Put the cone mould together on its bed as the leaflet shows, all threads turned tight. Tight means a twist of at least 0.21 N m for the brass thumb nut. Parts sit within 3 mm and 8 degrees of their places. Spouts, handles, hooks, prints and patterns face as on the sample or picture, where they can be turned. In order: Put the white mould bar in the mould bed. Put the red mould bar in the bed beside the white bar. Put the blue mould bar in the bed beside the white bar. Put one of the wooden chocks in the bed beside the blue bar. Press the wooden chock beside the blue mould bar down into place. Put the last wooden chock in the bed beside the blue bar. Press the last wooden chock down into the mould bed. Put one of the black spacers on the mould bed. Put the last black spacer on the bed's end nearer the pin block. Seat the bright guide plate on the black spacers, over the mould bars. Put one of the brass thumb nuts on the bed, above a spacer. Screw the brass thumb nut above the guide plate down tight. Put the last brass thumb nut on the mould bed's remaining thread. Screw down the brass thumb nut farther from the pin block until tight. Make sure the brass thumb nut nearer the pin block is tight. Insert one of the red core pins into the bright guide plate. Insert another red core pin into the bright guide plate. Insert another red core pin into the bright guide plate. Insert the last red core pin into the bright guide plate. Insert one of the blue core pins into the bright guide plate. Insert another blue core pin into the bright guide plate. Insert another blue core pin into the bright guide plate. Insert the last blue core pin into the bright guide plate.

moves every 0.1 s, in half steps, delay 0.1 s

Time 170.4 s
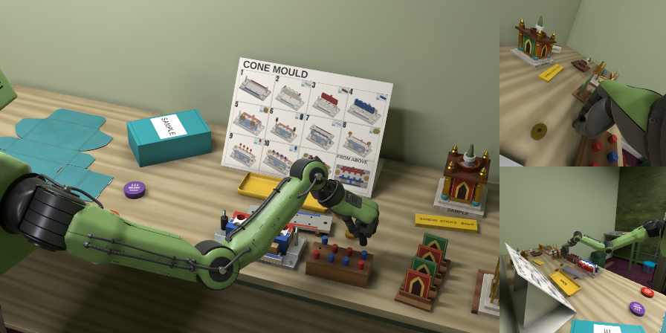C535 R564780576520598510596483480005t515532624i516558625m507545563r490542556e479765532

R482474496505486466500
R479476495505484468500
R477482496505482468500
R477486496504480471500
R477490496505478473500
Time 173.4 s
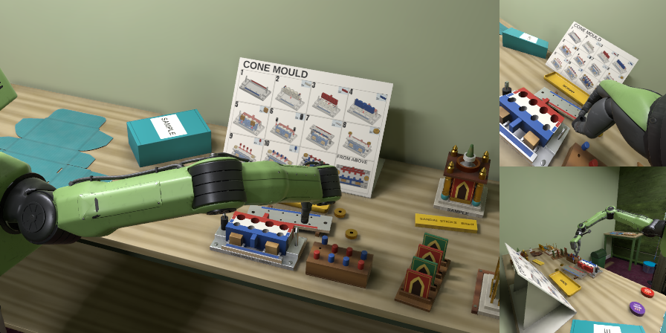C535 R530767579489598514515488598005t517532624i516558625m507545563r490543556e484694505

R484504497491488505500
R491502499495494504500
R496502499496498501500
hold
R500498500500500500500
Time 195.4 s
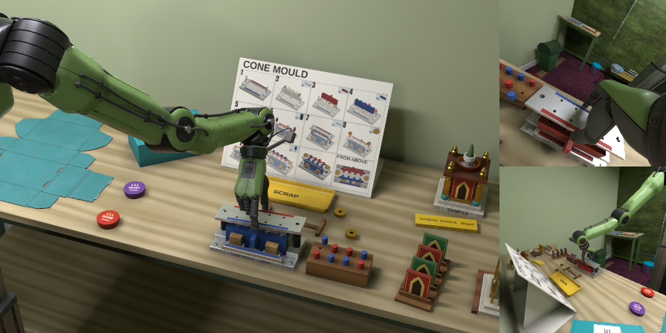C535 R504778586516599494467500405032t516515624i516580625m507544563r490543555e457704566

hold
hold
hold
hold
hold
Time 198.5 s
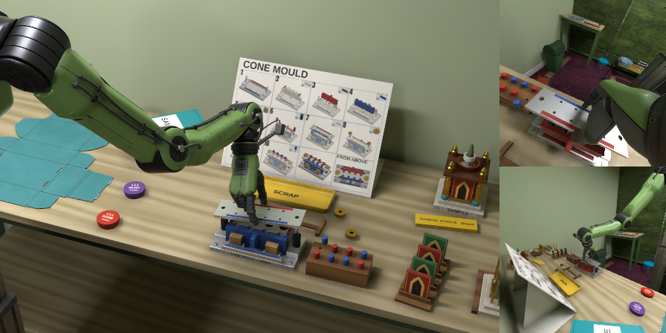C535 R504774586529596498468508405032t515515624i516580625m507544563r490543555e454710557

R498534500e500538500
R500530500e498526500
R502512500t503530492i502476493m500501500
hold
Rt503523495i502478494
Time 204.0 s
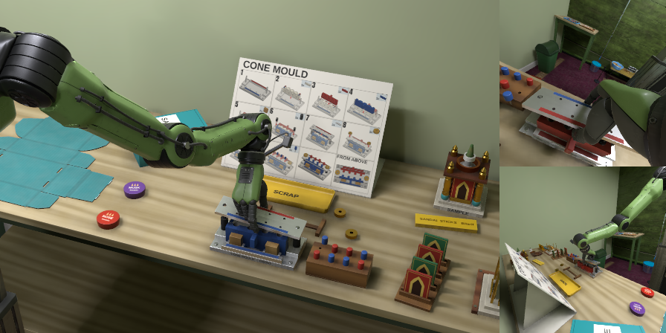C535 R504780586520598492464500407026t516519623i517574625m507545563r490543555e456712564

hold
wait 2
Ri499502500
Rt500502500
hold
hold
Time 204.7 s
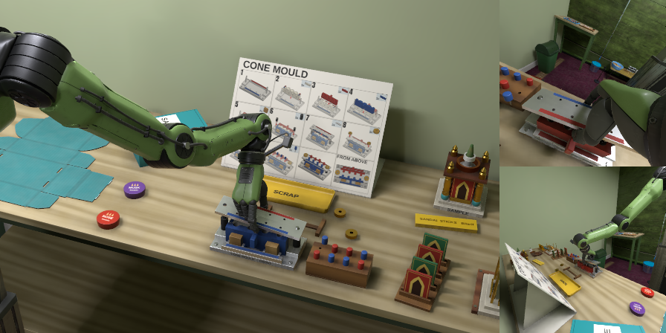C535 R504780586520598492464500407026t516519623i516574624m507545563r490543555e456712564

hold
Rt500502500
Rt500502501i500502500
hold
hold
Rt500502500
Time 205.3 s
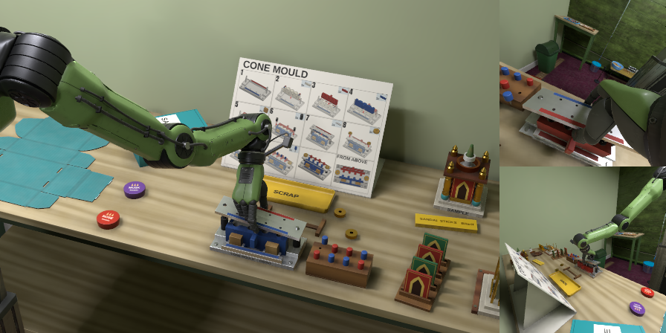C535 R504780586520598493464500407027t516519624i516576624m507545563r490543555e456712564

Ri500499501
hold
hold
Rt500504500i500497500m499498511r500497510
Rt500509499i500492499m500498509r500497508
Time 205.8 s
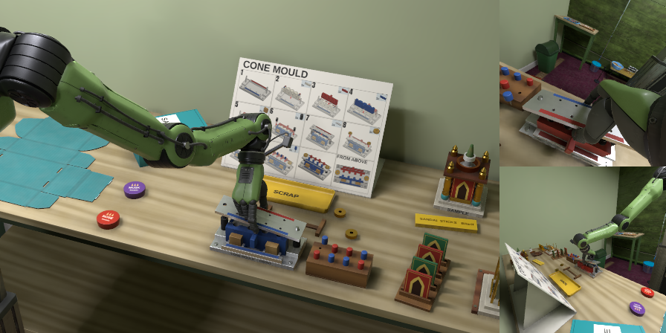C535 R504780586520598492464500407027t516519624i516576625m507545563r490543555e456712564

Rt500514498i500488498m500500503r500499503
Rt501514498m500500497r500500497
Rt501515498i501488498
R500504500t501513498m500500497r500501497
Ri501487498m500500497r500501497
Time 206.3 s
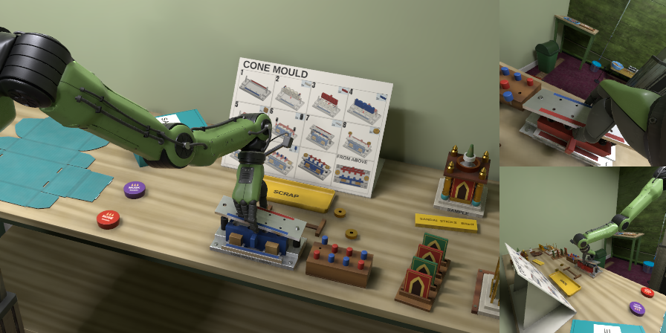C535 R504780586520598493464500407022t515522624i516574625m506543568r490541560e456712564

hold
Rm500501497r500501498
hold
R500506502
hold
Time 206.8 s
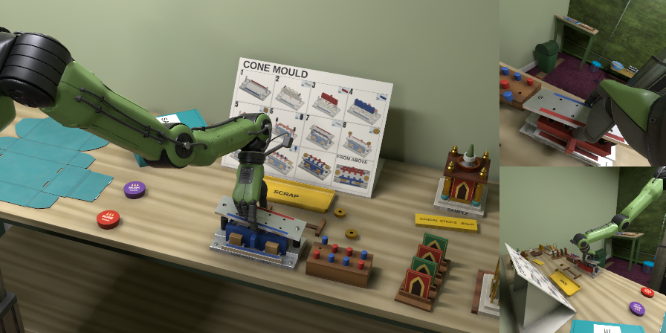C535 R504780586520598493464500407022t515522624i516574625m506544563r490543556e456712564

hold
Rt501509499i501490499
Rt500503500i500497500
Rt500499500i500501500
Rt500498500i500502500
Rt500497500i500503500
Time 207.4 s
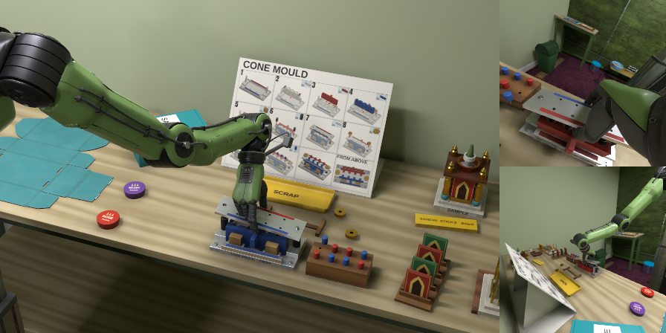C535 R504780586520598493464500407024t515522624i516576625m506545563r490543556e456712564

Rt500496500i500504500
Rt500487501i500511501m500499505r500498504
Rt500485500i499513500m500498507r500499505
Rt500485500i499513500m500498507r500499505
Rt499492500i498513500m500500506r500499506
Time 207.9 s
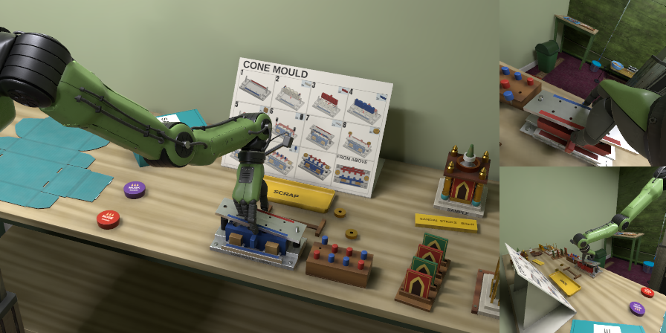C535 R504780586520598493464501407037t515510624i516581625m506543567r490541559e456712564

R498506496500500500500t499500500i498514499m500501504r500499505
Rt500504500i498512499m500501503
Ri498512499
Ri498513499
hold
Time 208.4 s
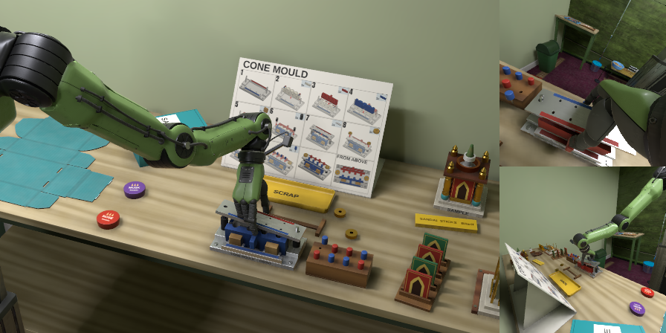C535 R504780586521598493465501406043t515506624i516585626m506543574r490540566e456712564

R498506496i498513498
Ri498513498
hold
R498498496i498514498e498490502
R498484496e498478502
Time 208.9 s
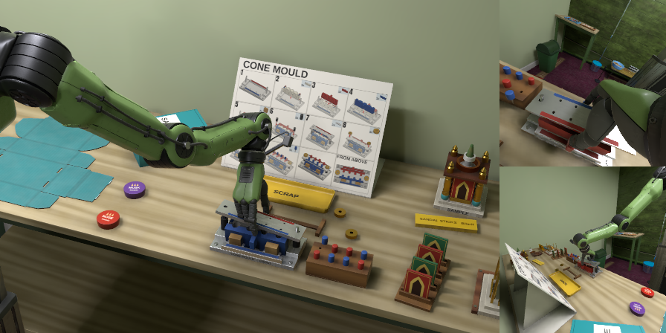C535 R504780586520598493465501406044t515507624i515589626m506543574r490540566e456712564

R500474500i500497500e500472502
R500482502i501489501e500480502
Ri501489501e500492500
hold
R500500500
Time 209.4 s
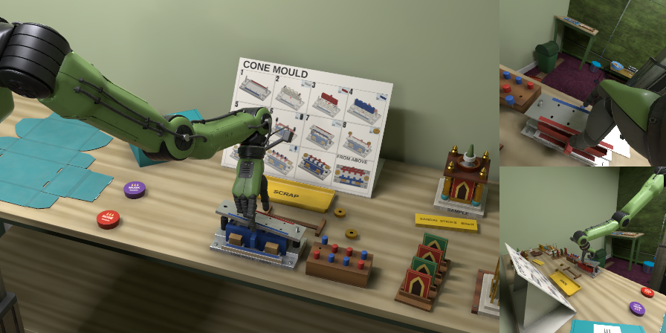C535 R504777586520598493464501407044t515507624i514588625m506543574r490540566e456708564

hold
hold
R500500500500500504500
R502502502499498508500
R506504501499498510500
R506504499499500510500
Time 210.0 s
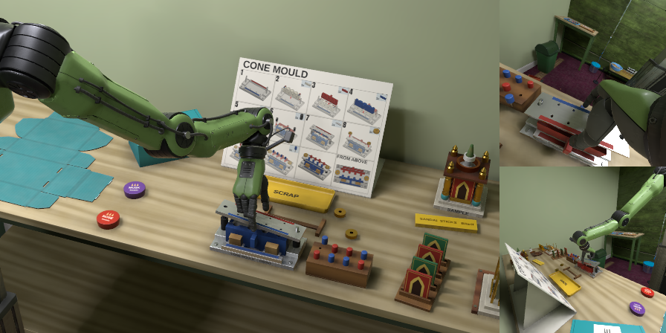C535 R504777586517598493465499406043t515507624i515587625m506543574r490540566e457706566

R504502500501500508500
hold
R500500500500500502500
R500500500
hold
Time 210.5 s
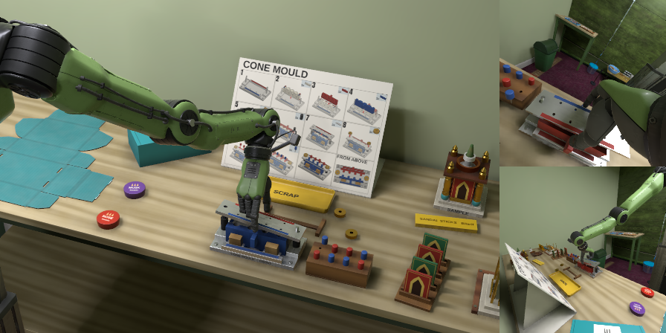C535 R505778586511599493465497406043t515507624i515587625m506543574r490540566e459702570

hold
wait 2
Rt500505500i501494500
R500502500
R500502500500500502500t500505500i500494500
Rt500504500i500495500
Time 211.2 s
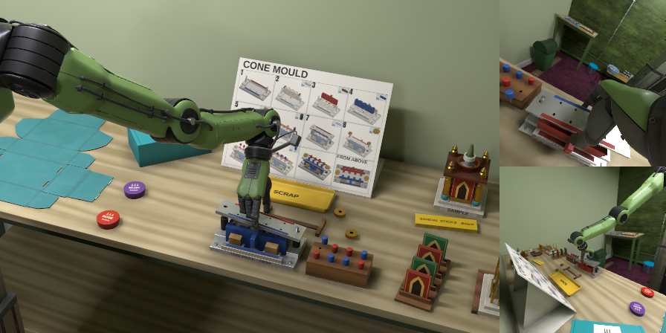C535 R505778586511599493465497406037t515511624i515582625m506543574r490540566e459701570

Ri499500500
Ri500496500
Rt500511499i501488499m500500498r500500498
R498498500500500498500t501518498i502479497m500500497r500500497
R498496500499498494500t501521497i502478496m500500497
R496494500499498492500t501523496i502477496m500500497r500500497
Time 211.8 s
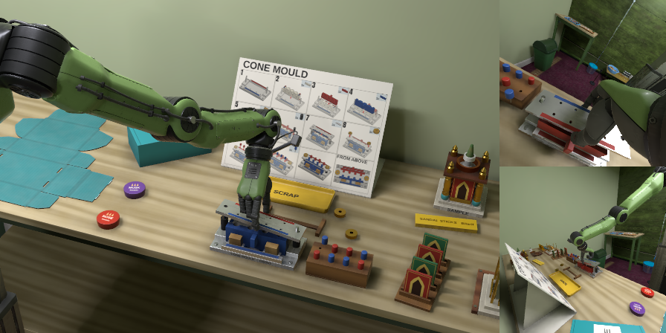C535 R505778586511599493465497406033t515513624i515579625m506544572r490540564e459701570

R496492498499498492500m500500497r500500497
R496492498501498494500t501522496i503477496m500500497
R498494500500498496500t500521496i503478496m500500497r500500497
hold
Rt500522495i503479495m500500497r500501497
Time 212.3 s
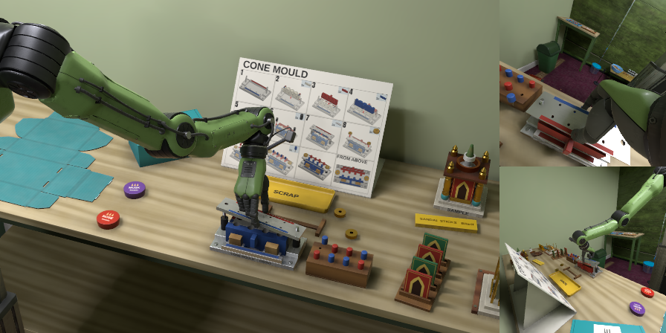C535 R505776586517598493467499406027t516517624i515575625m506544568r490540560e457707565

hold
hold
R498498500500496500500m500501498r500501499
R498498496502494500500
R498500496502494500500
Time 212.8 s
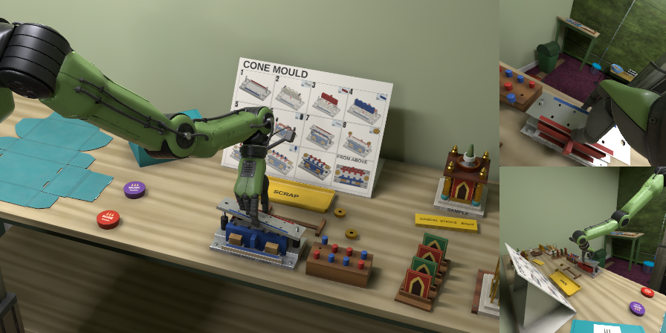C535 R505776586517598493467499406027t517517625i515575625m506544564r490542557e457707564

R498498496502494500500
hold
R500498498500498500500
hold
hold
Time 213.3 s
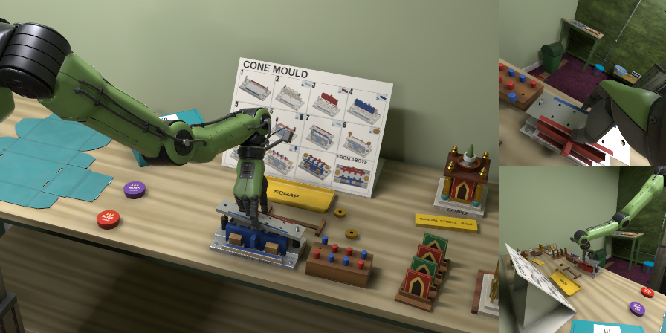C535 R504776585518598494471499404028t517517625i515574625m506545563r490542556e456709561

R498500500
R498502500
R498502500
R498502500502498500500
hold
hold
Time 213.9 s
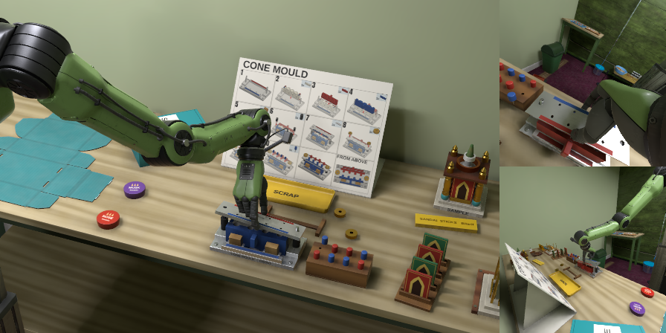C535 R504777585518598494471500404028t517517625i515574625m506545563r490542556e456709561

hold
Rt500511498i501490498
Rt499500500i500499500
Rt500498500i500501500
Rt500497500i500503500
Rt500495500i500503500
